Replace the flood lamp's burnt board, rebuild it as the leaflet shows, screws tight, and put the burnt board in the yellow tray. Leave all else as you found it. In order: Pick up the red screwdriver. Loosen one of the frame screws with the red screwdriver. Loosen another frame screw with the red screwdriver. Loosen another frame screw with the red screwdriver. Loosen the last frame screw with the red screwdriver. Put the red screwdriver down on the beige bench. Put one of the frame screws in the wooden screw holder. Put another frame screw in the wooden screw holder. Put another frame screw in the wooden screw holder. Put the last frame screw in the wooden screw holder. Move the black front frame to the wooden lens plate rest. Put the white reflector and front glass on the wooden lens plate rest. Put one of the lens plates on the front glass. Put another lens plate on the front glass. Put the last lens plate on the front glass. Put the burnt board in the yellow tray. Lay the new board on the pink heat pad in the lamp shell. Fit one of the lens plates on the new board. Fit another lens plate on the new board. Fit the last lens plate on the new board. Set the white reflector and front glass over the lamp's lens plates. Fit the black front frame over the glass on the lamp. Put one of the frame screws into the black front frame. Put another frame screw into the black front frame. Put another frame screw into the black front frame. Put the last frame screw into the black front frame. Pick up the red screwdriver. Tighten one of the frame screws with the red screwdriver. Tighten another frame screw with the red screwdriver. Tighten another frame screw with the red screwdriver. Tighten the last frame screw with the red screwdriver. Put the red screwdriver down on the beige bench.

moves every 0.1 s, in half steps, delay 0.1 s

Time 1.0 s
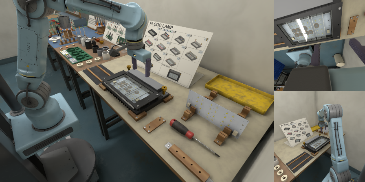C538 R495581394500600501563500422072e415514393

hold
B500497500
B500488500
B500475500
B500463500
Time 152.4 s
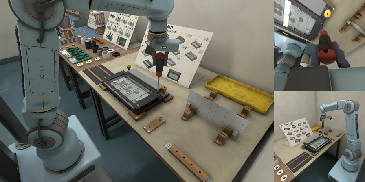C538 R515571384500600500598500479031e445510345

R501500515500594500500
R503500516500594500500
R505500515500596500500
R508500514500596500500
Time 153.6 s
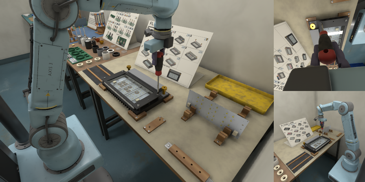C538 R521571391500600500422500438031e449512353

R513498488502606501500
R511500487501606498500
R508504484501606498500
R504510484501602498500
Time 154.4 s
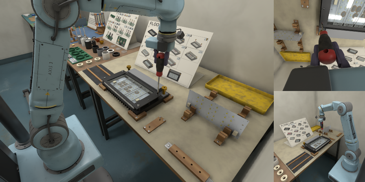C538 R524572387500600500412500548031e450513355

R493504514500392500500
R489504513500392500500
R488504510500390500500
R485504507500392500500
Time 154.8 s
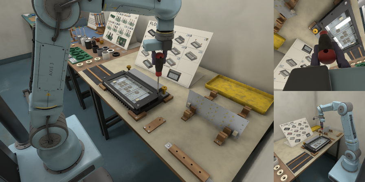C538 R522572390500600500404500470031e450513354

R483504505500392500500
R484504503500392500500
R485504499498394499500
R485504494500398500500
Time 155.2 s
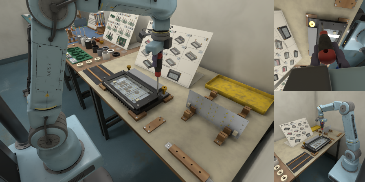C538 R519572391500600500455500411031e448512351

R486504491500398500500
R489504490500400500500
R491504488500402500500
R492504486500400500500
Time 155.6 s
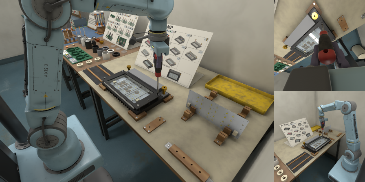C538 R516572389500600500528500404031e446511349

R497504486501400498500
R499504485501402498500
R503504486500404500500
R506504485500404500500
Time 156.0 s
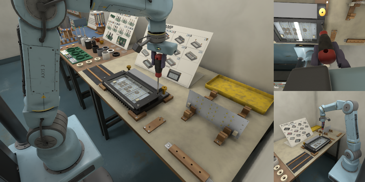C538 R514572386500600500585500448031e445510346

R507504486501404498500
R509504486501402498500
R512504490500402500500
R515504493500402500500e516504487
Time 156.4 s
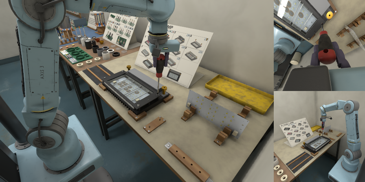C538 R516572383500600500599500516031e445510344

R517504495501402498500e518504485
R517504495501400498500
R513504499501428498500
R506504500500468500500
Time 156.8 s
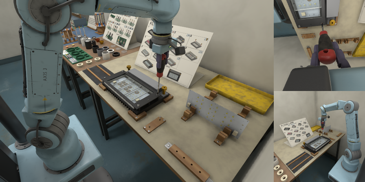C538 R519572381500600500563500578031e449511342

hold
hold
R493498502501542498500
R486492503501584498500
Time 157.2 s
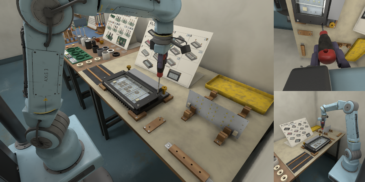C538 R520572381500600500551500586031e450511342

R485492505501596498500
R486496508500598500500
R486498510500598500500
R487498512500594500500
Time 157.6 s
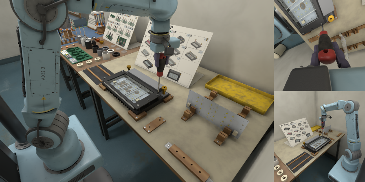C538 R517571382500600500594500533031e446510343

R491500514500594500500
R496500516500592500500
R498500516500592500500
R501500515500594500500
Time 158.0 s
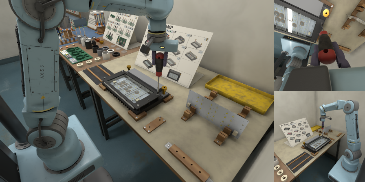C538 R515571385500600500593500464031e445510345

R503500516500594500500
R505500517500596500500
R508500514500596500500
R511500510500596500500
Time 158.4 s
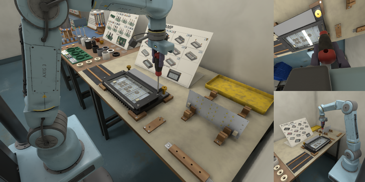C538 R515571389500600500545500411031e446510348

R512500509500596500500
R514500507500598500500
R515500506500600500500
R516500502500604500500
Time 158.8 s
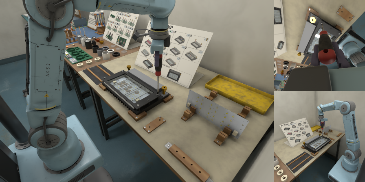C538 R518571391500600500473500404031e448512351

R517498500501604498500e511506506
R517500495501604498500e509504503
R516500491500608500500
R512500490502606501500
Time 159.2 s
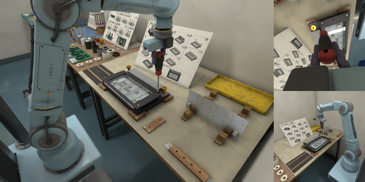C538 R522571390500600500412500453031e450513353

R509500486501604498500
R508502484501604498500
R504508482500602500500
R502510488500568500500
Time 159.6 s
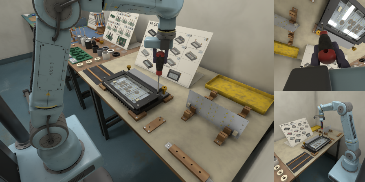C538 R524571388500600500405500531031e450513355

R499506502500486500500
R497504514500422500500
R494504515500398500500
R492504516500390500500
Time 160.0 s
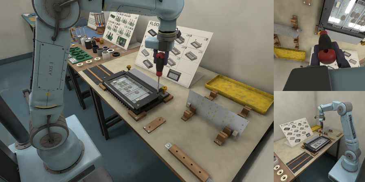C538 R524572388500600500406500533031e450513355

R491504514500392500500
R487504512500392500500
R485504507500392500500
R483504505500392500500
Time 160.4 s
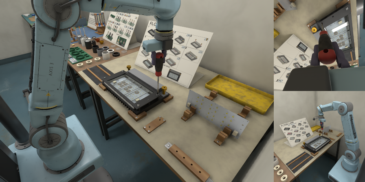C538 R521572390500600500411500454031e450513353

R484504503500392500500
R484504498500392500500
R485504494500396500500
R488504493500400500500
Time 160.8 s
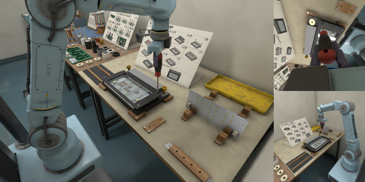C538 R518572391500600500471500404031e448512351

R488504491498400499500
R490504488500400500500
R493504485500400500500
R497504484500400500500
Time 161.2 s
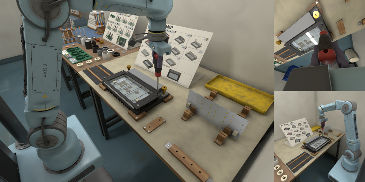C538 R515572388500600500543500410031e446511348

R499504485500402500500
R501504485500402500500
R505504487500404500500
R507504486500404500500
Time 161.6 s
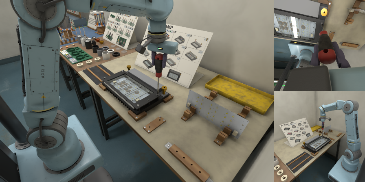C538 R515572385500600500593500462031e445510346

R509504486500404500500e508502484
R512504490501404498500
R514504490500404500500
R517504495500400500500
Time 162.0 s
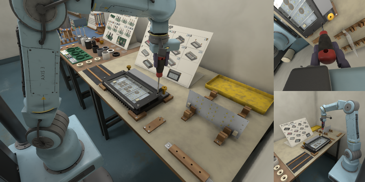C538 R516572382500600500595500532031e446510343

R517504495501400498500
R513504499501424498500
R506504500501466498500
hold
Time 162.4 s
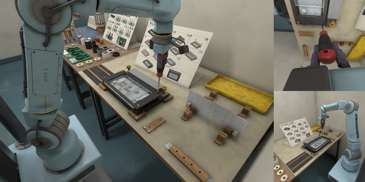C538 R519572381500600500554500584031e449511342

hold
R496498500500542500500
R487492501500584500500
R483492505501596498500
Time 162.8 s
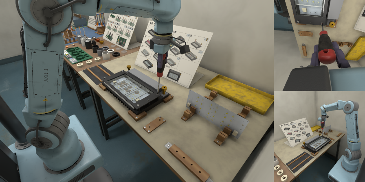C538 R519572381499600500562500578031e449511342

R485494507501598498500
R488498510500596500500
R489500513500594500500
R491500514500594500500
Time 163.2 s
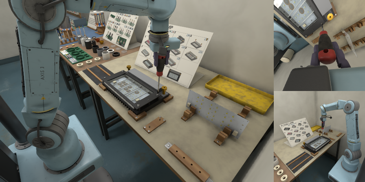C538 R516570383500600501599500516031e445510344

R494500515500592500500
R498500516500594500500
R500500517500594500500
R503500516500594500500
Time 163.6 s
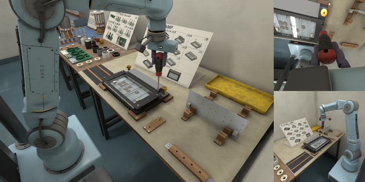C538 R515571386501600500585500447031e444510346

R505500515500598500500
R508500514500596500500
R510500512500598500500
R513500511500598500500
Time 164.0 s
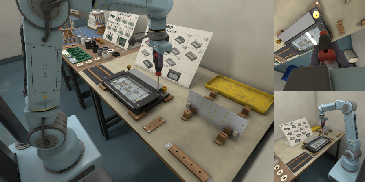C538 R516571389501600500528500404031e446511349

R514500507500600500500
R515500506500602500500
R516500502500602500500e513504505
R518500498501604498500
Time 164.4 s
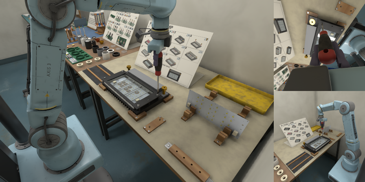C538 R519571391500600500454500411031e448512352

R517500494501606498500
R515500493502606501500
R513498488502606501500
R512498485501606498500
